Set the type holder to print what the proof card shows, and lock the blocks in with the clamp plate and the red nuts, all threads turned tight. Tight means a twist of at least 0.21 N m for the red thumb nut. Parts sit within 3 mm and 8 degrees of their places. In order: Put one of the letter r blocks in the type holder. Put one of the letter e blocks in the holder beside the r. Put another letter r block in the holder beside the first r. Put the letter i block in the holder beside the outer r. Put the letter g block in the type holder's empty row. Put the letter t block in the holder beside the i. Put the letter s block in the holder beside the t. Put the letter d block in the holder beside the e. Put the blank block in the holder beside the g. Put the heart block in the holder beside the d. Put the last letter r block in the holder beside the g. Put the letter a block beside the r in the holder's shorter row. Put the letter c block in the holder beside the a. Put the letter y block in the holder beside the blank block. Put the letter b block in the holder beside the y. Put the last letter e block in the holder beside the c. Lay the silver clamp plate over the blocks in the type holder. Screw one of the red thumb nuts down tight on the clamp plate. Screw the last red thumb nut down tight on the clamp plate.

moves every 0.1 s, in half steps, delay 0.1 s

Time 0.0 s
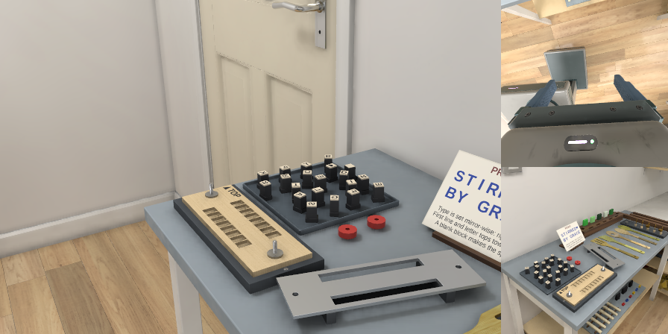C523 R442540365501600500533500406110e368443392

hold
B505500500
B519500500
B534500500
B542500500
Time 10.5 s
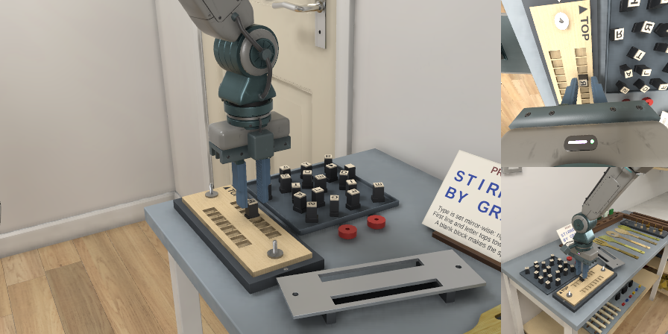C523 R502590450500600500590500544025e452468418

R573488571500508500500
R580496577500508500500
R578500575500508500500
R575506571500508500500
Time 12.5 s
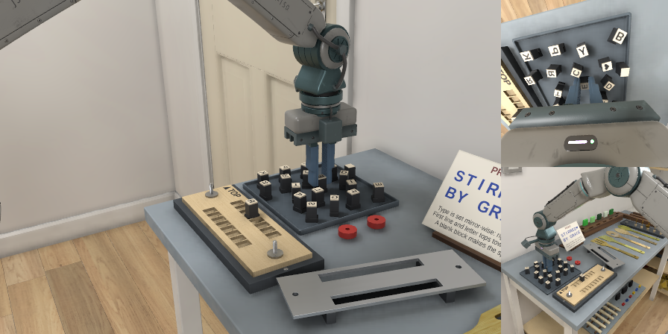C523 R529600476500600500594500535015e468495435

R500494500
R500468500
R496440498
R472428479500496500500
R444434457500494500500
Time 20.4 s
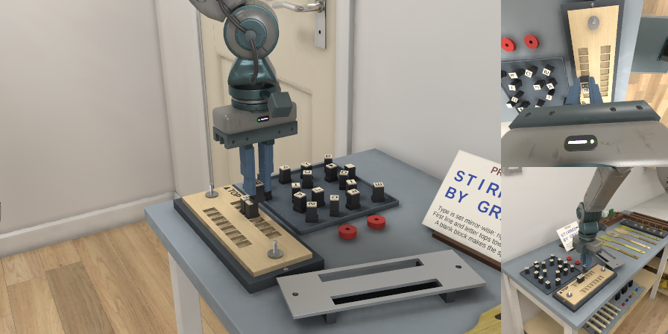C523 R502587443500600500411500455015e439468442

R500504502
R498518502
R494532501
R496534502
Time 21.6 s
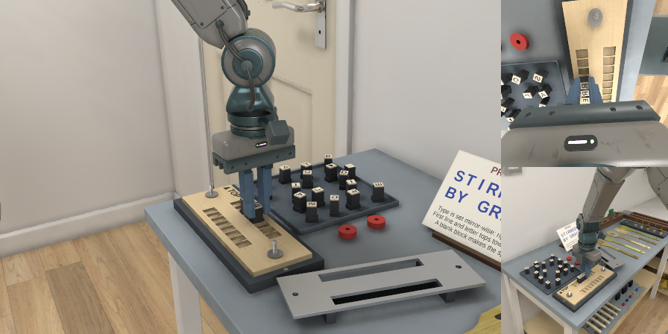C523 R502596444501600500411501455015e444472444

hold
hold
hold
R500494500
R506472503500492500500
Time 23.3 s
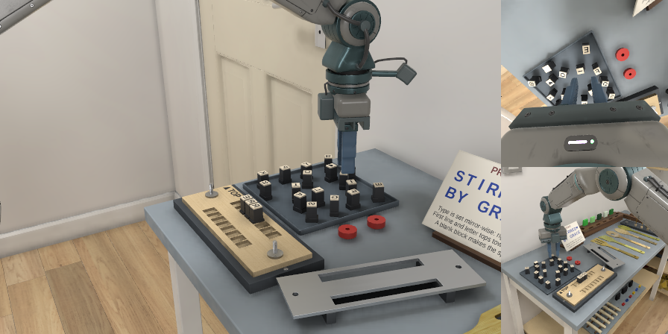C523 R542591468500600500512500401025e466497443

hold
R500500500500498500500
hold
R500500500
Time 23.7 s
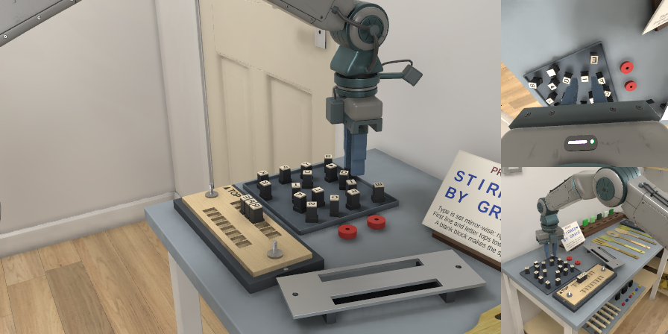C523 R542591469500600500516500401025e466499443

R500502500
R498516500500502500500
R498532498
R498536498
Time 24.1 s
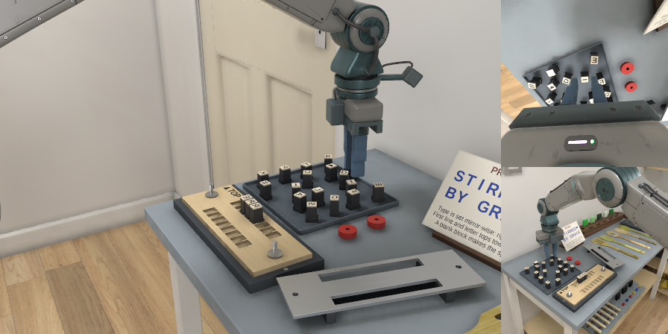C523 R542594469500600500515500401025e467500443

R500532500
R500520500
R500510500500500500476
hold
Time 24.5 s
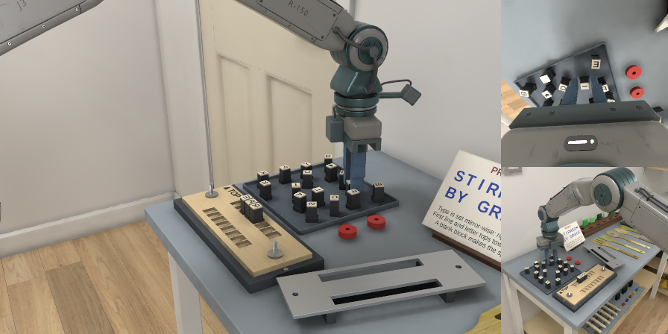C523 R542600469500600500515500401015e468503443

hold
hold
R500496500
R500470500
R496444498500504500500
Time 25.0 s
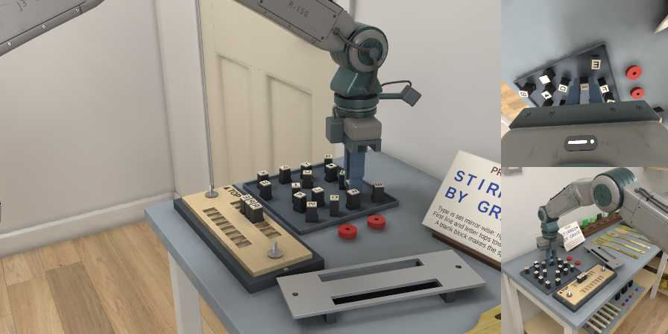C523 R542597469500600500515500401015e467502443

R483430486500524498500
R465436472500544500500
R446454460500556500500
R433478450500562500500e448428500
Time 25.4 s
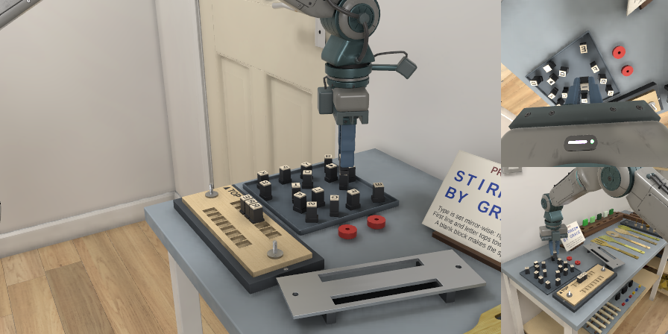C523 R535585464501600500487500401015e460487442

R426492443500564502500
R426496441498564502500
R426498441498564500500
R426500443498564500500
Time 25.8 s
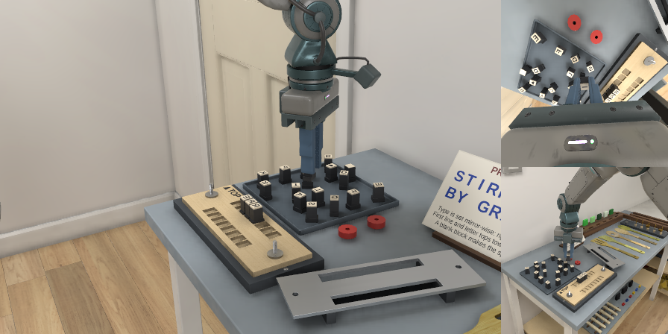C523 R519584451501600500442500418015e449474441

R430502446500562500500
R437506451500556502500
R452512462500544502500
R466516476498532500500
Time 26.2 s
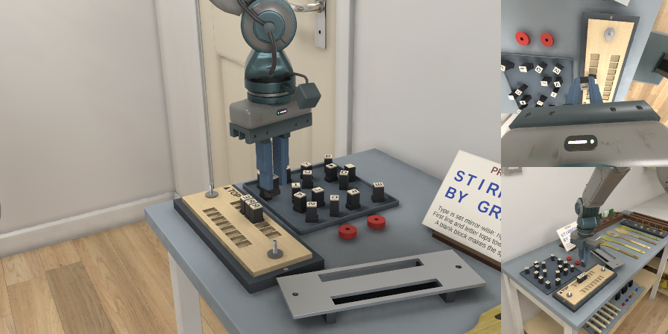C523 R505586441500600500413500451015e441468440

R483512486498518500500
hold
hold
hold
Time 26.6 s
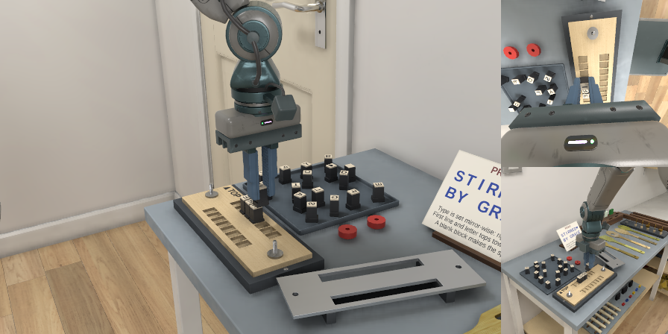C523 R504587440500600500411500455015e441467440

R500518502
R500536502
R500536502
R500526500
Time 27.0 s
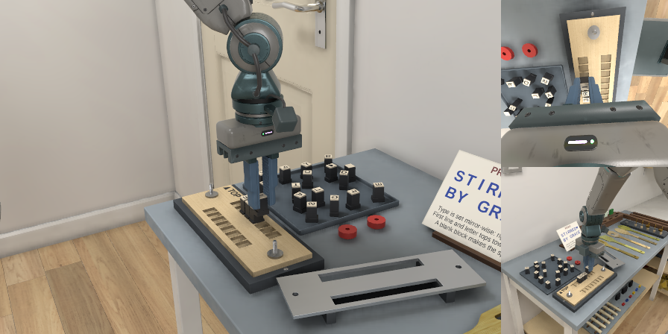C523 R504592440500600500411500455015e444470441

R498518498
R500514498
R500510500
R500510500
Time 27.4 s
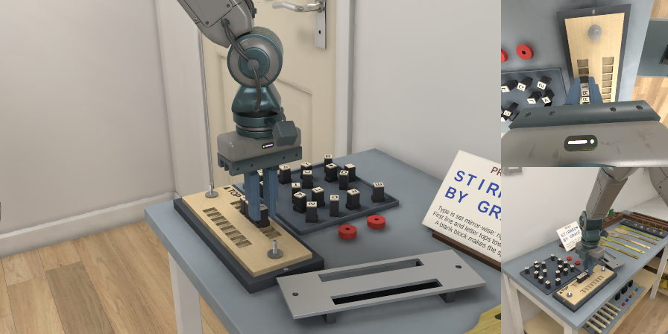C523 R504596440500600500411500455015e445472441

hold
R500502500
hold
hold
R500500500500500500510
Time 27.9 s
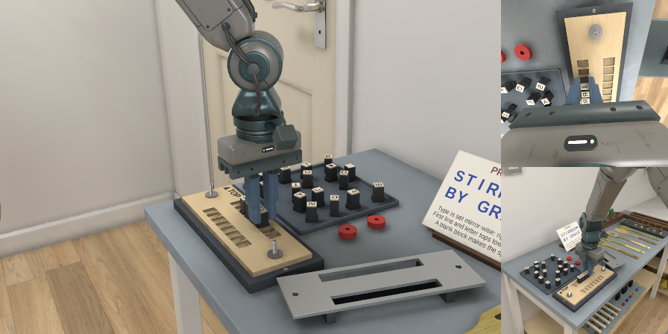C523 R504597440500600500411500455015e446472442

hold
hold
hold
R502486502500498500500
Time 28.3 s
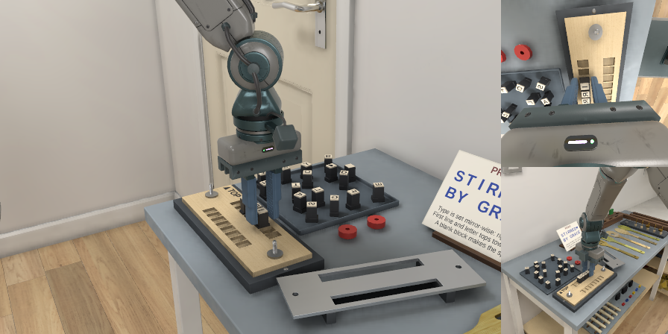C523 R504597440500600500411500455025e446472442

R506462505500490500500
R525454513502474500500
R553466526502452500500
R574486539500436500500
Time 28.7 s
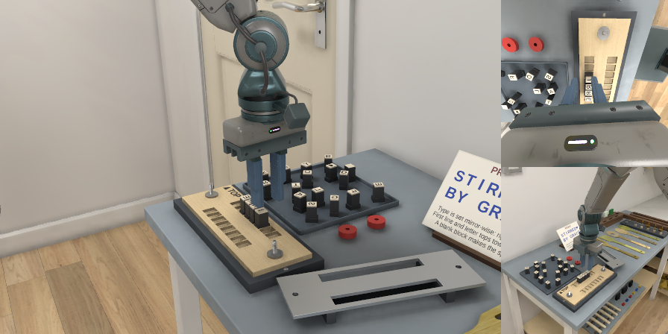C523 R512589444500600500425500433025e445471440

R580496543500430500500
R578502541500430500500
R574506539500434500500
R563512533502444500500
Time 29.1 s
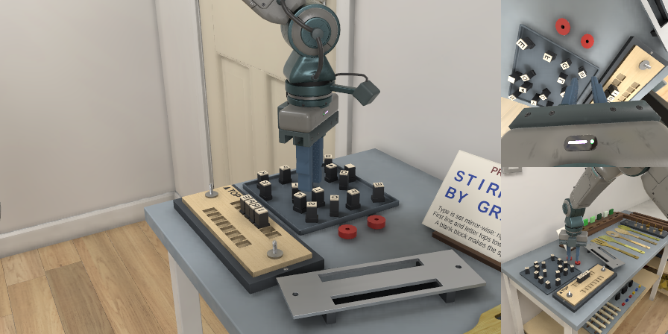C523 R526589452500600500462500408025e456480439

R544516523502456500500
R527516513500472500500
R511508507500488498500
hold
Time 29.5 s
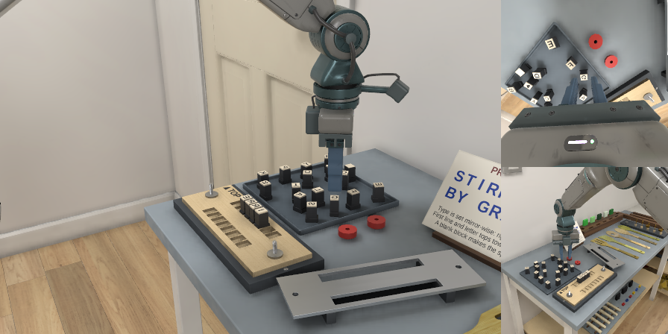C523 R533591455500600500484500401025e461486439

hold
hold
R498518500500498500500
R498534498
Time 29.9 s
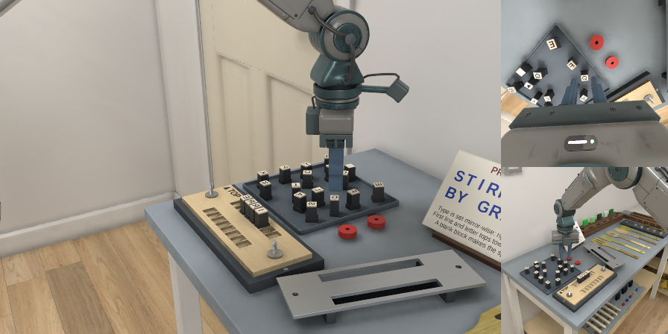C523 R533592455501600500484500401025e461487439

R498540498500498502500
R500530500
R500518500
R500510500500500498476
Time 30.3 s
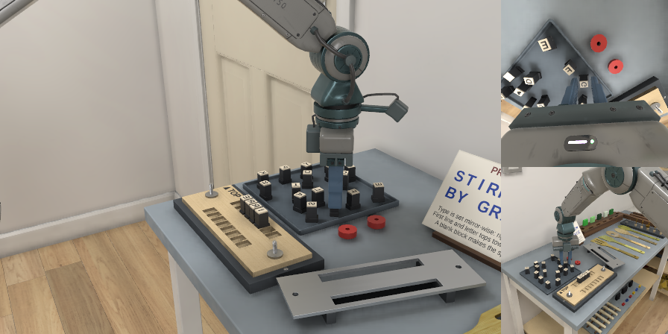C523 R533599455500600500485500401025e463490439

hold
hold
hold
R500494500
R500466500
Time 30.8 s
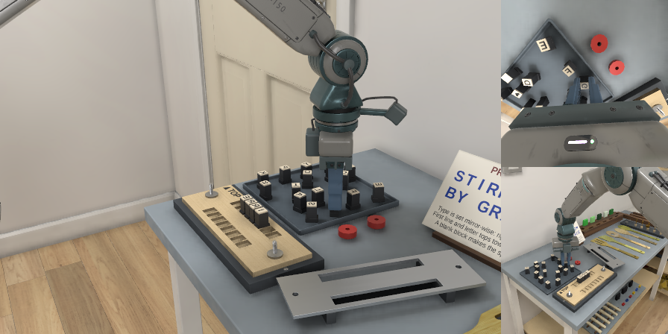C523 R533600455500600500485500401015e463490439

R496438500500504500500
R473430489500522500500
R446438478500542502500
R423458469500554502500
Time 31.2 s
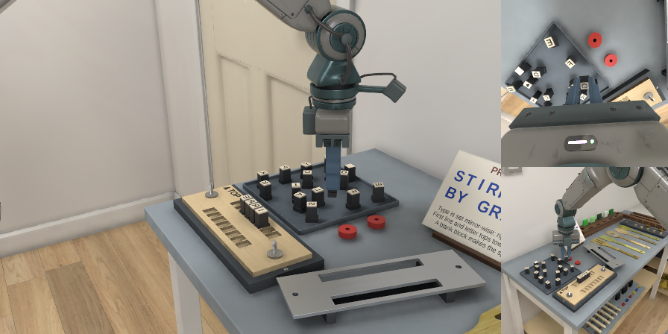C523 R529588453501600500474500403015e455479438

R408480463498560500500
R402496463498560500500e435446507
R402498463500560500500e437454505
R408502463500558502500e444460500
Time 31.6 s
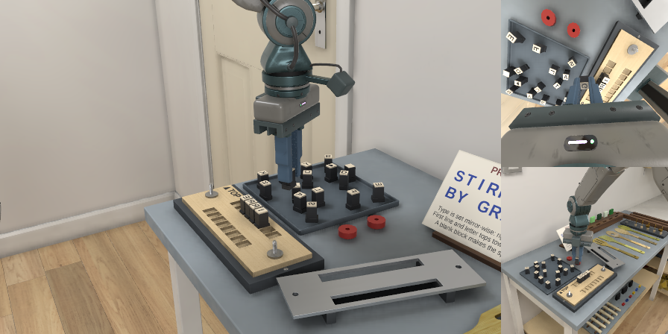C523 R509584446501600500436501423015e441467439

R413506464500552502500
R433512472498542500500
R454516481498532500500
R479512492500518502500
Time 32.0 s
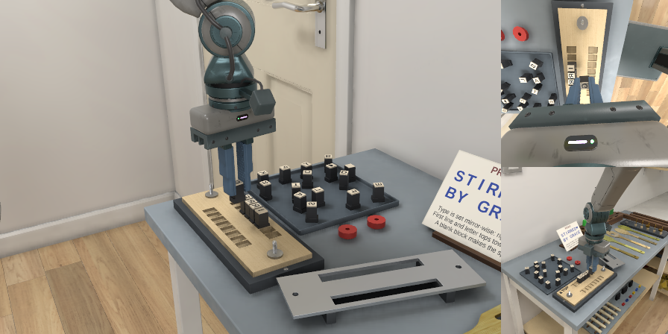C523 R492586440501600500413501451015e434462438

R494506495
hold
hold
R500518502
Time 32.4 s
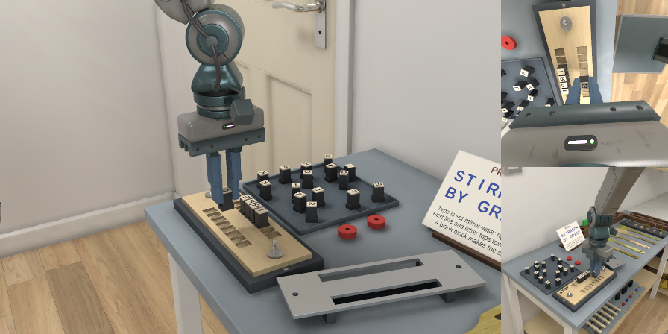C523 R491587439500600500410500456015e434462438

R498534502
R500536502
R500526502
R500518500
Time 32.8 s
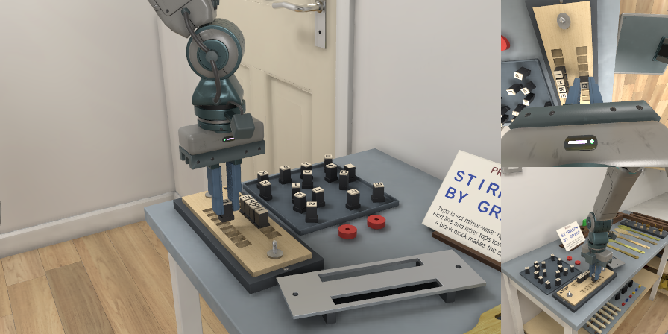C523 R491594439500600500411500455015e438466440

R500512498
R500510498
R500510500
hold
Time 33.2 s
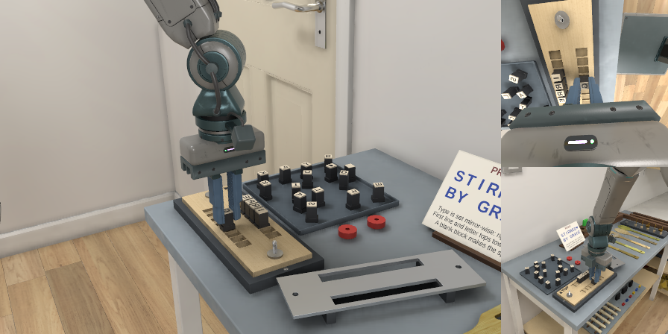C523 R491596439500600500410500455015e440467440

hold
hold
R500500500
R500500500500500500510
hold
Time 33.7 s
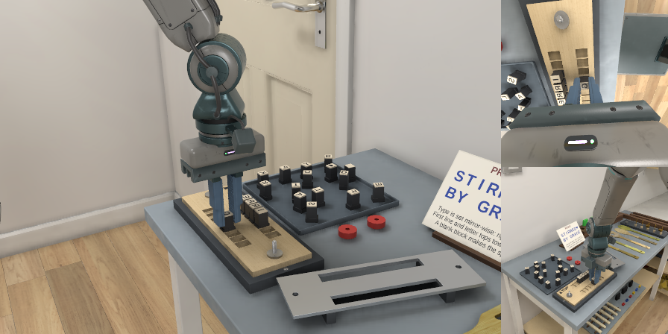C523 R491597439500600500411500455017e440467440

hold
hold
R500496500
R502474502500494500500
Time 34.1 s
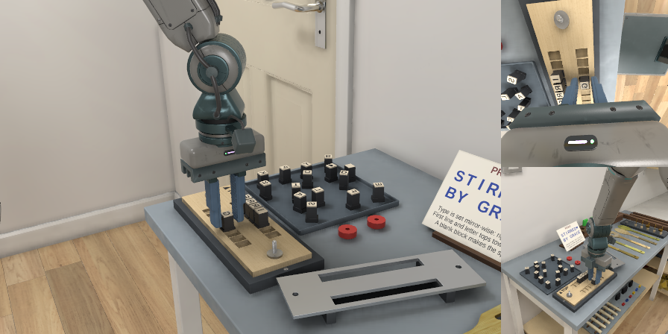C523 R491597439500600500411500455025e440467440

R509454509500486500500
R527458529500468500500
R545476549500448500500
R556492561500436500500
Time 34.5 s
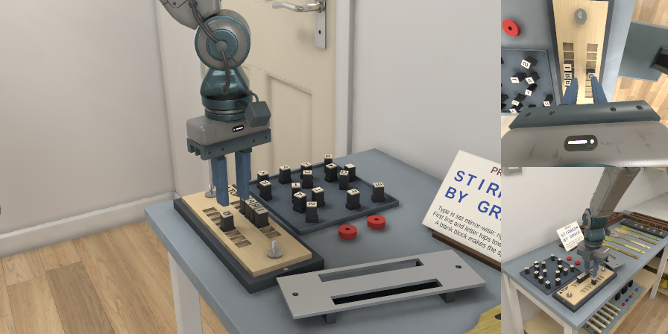C523 R496589445500600500423500436025e438465440

R559498563500434500500
R559500563502434500500
R559502565502436500500
R556504561500440500500
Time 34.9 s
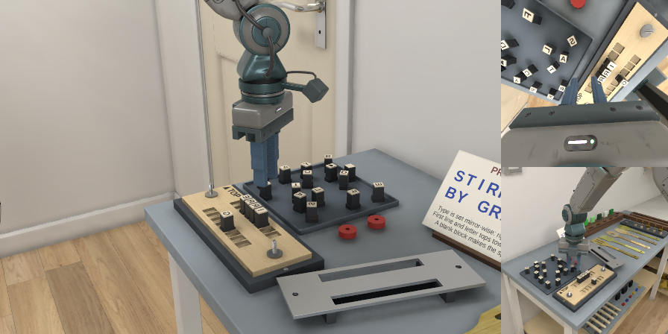C523 R509588458500600500463500407025e445472442

R550508556500444500500
R538514540502454500500
R525518527502468500500
R513512513500482498500
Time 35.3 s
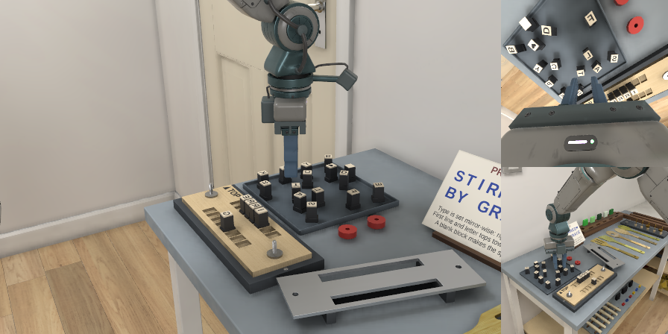C523 R517591468499600500496500400025e452480444

R504504504500494498500
hold
hold
R500516500
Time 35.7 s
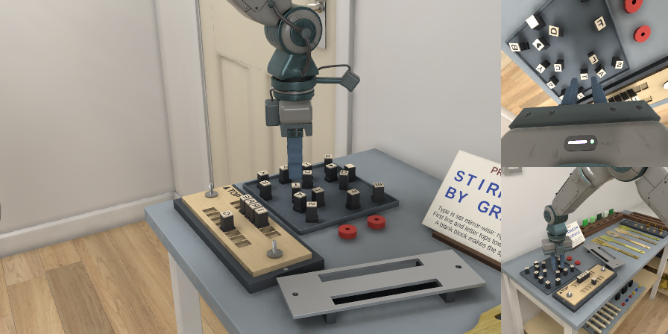C523 R518591468500600500499500400025e452480444

R500532500
R500538500500498500500
R500532500
R500520500
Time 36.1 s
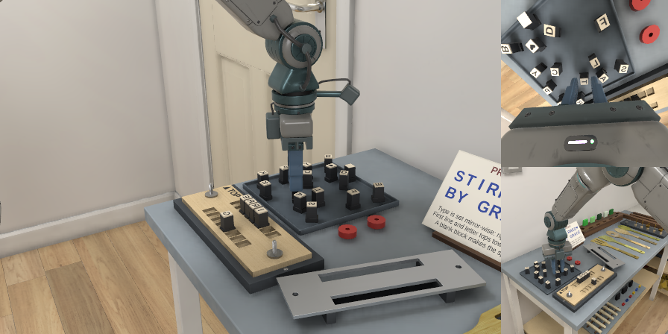C523 R518599468500600500500500400025e455484445

R500510500500500500476
hold
hold
hold
R500494500
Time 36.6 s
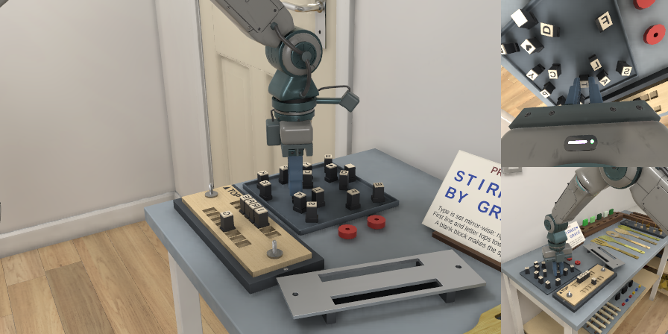C523 R518600468500600500500500400015e455485446

R500466500
R498438498500494500500
R494432485502462500500
R489446469502424500500
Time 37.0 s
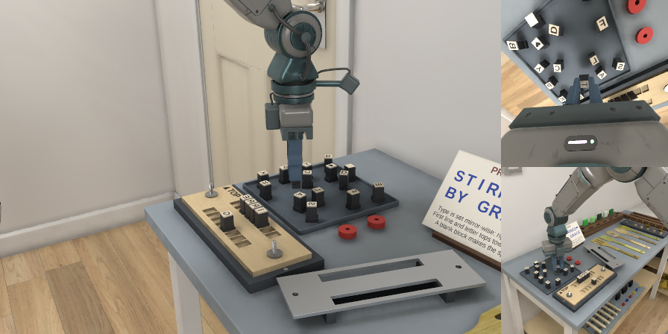C523 R517589467500600500512500401015e452478442

R485464452500404502500
R478480443500400502500
R474490441500398500500
R477496439502398500500
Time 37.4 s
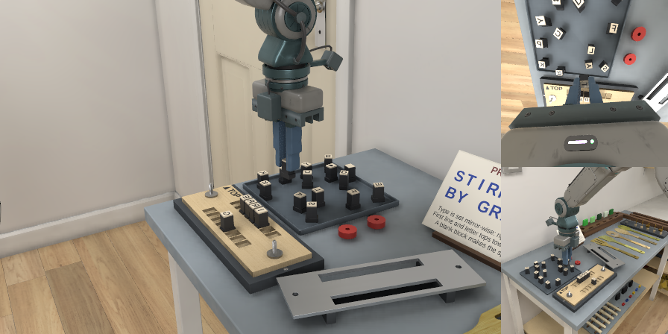C523 R513584456500600500575500434015e451471429

R477498439502398500500
R477502437500398500500
R477504439500402500500
R480508445502408500500
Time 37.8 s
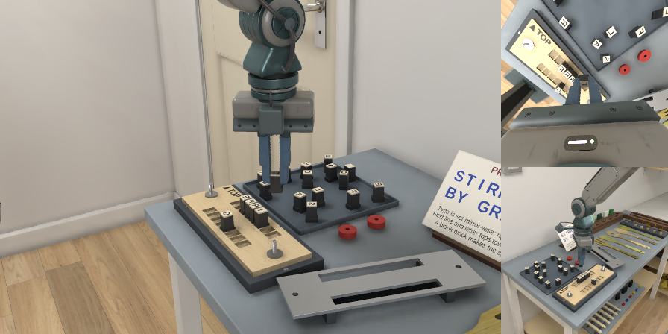C523 R508584442500600500600500503015e450467415

R484512460502424500500
R489516473500444500500
R493512487500470500500
R498504496500490500500
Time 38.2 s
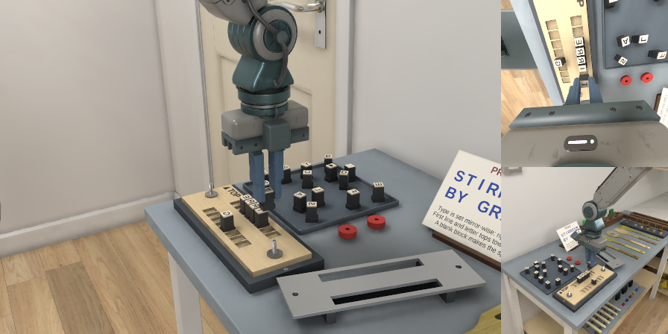C523 R506587436500600500589500545015e451466408

hold
hold
R500516500
R500532500
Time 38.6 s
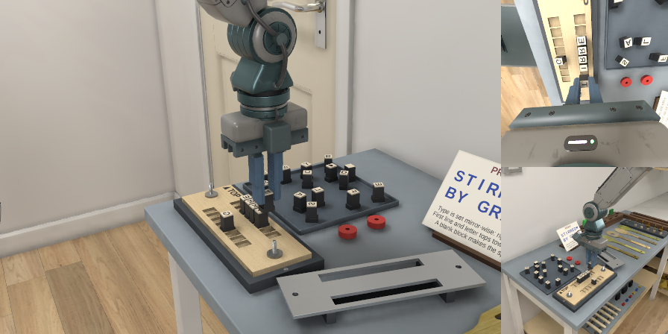C523 R506588436500600500589500545015e452467408

R500536500
R500528500
R500518500
R500512502
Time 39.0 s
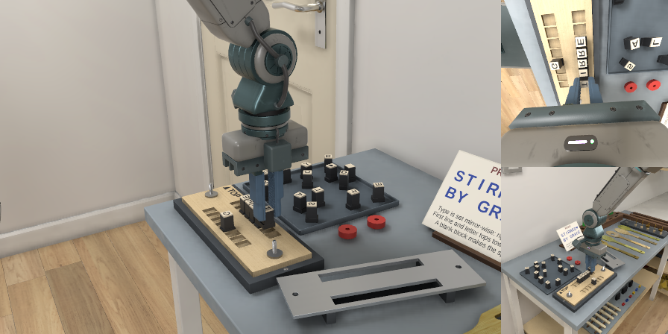C523 R506595436500600500589500545015e455470409

R500512502
R500510500
R500506500
hold
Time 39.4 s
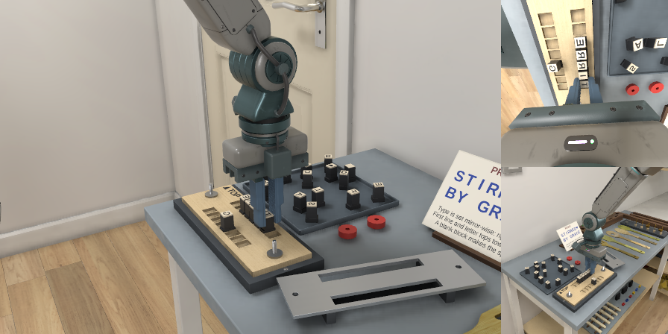C523 R506596436500600500589500545015e456471409

hold
R500502500500500500510
hold
hold
hold
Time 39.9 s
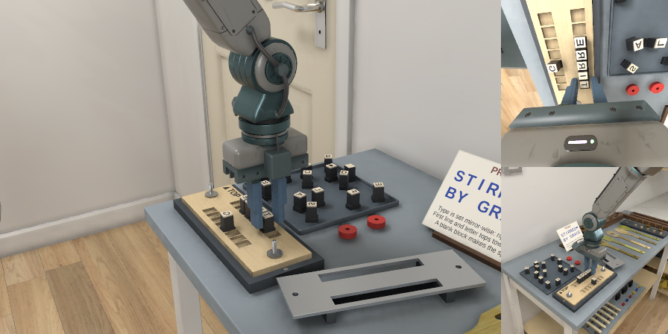C523 R506597436500600500589500545025e456471410

R500484500500502500500e491490507
R504460502500508500500
R520454516500522500500
R546468535498542500500
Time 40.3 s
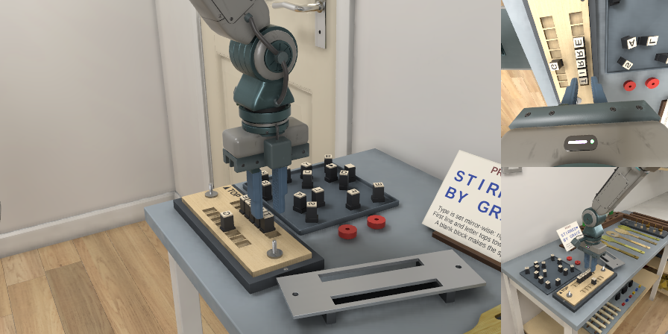C523 R507590438500600500593499538025e454468411

R563488547498554502500
R565500552500556500500
R554508542500548500500
R539516531500538500500
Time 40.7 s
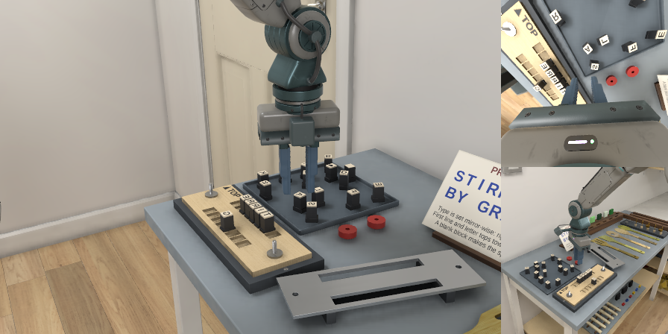C523 R520589448500600500600500500025e459475420

R522518517500524500500
R507510505500510498500
hold
R500498500500500500500
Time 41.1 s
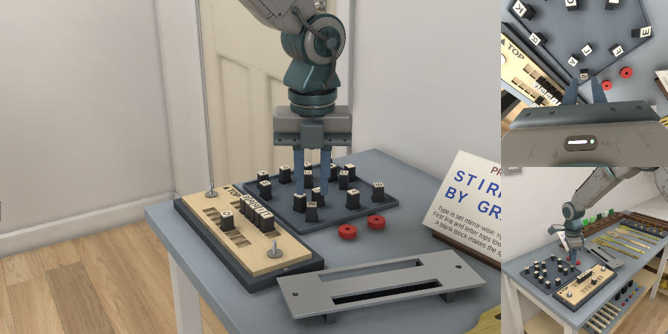C523 R523591450500600500599500488025e461478422

hold
R500500500
R498510500
R500526500
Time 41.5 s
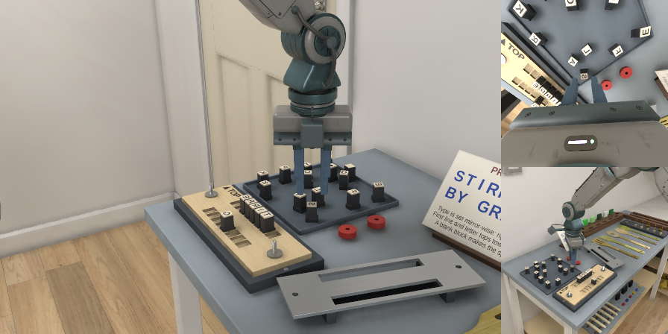C523 R523592450500600500599500488025e461479422

R500536500500498500500
R500536502
R500526502
R500514500
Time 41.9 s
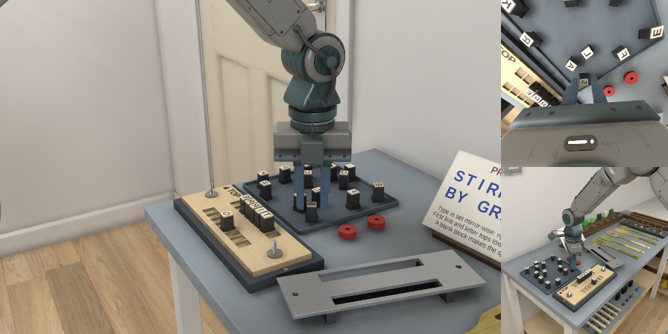C523 R523599450500600500599500489025e464483423

R500504500500500500476
hold
R500500500
hold
